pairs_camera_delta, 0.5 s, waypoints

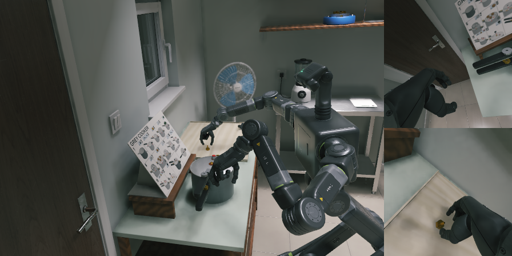R 98 98 1992, 8 92 38, -96 -3 27, 22, tips 15 21 125, 15 73 126, 6 44 75, -10 40 66, -21 39 60. L 120 191 1114, 8 92 37, 100 -8 0, 44, tips 15 -17 124, 24 -76 125, 6 -77 126, -10 -41 66, -21 -39 60. Base. Camera 911, -7 -92 -38

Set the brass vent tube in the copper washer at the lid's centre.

R: position x=+2 y=+31 z=+12 rotation rx=+0.0 ry=+0.0 rz=+0.0 grip=+1 thumb thumb_x=+0 thumb_y=+0 thumb_z=+0 index index_x=+0 index_y=+0 index_z=+0 middle middle_x=+0 middle_y=-1 middle_z=+0 ring ring_x=+0 ring_y=+0 ring_z=+0 little little_x=+0 little_y=+0 little_z=+0 | L: position x=+0 y=+0 z=+0 rotation rx=+0.0 ry=+0.0 rz=+0.0 grip=-1 thumb thumb_x=+0 thumb_y=+0 thumb_z=+0 index index_x=+0 index_y=+0 index_z=+0 middle middle_x=+0 middle_y=+1 middle_z=+0 ring ring_x=+0 ring_y=+0 ring_z=+0 little little_x=+0 little_y=+0 little_z=+0 | base forward=+0 left=+0 turn_left=+0.0
